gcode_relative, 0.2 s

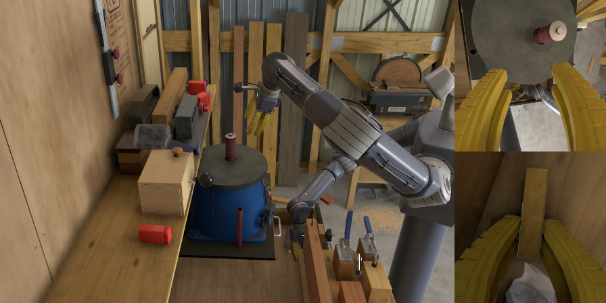R 416 111 662, -29 31 -90, 73 68 0, 22. L 590 304 1379, 40 -10 -91, 50 -81 31, 53. Camera 60 1378 1972, 44 -75 -50, -87 -50 -1

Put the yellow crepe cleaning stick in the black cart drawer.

T1 G91 G1 X0.0 Y0.0 Z0.0 A0.0 B0.0 C0.0 S53.6
T2 G91 G1 X0.0 Y0.0 Z0.0 A0.0 B0.0 C0.0 S51.9
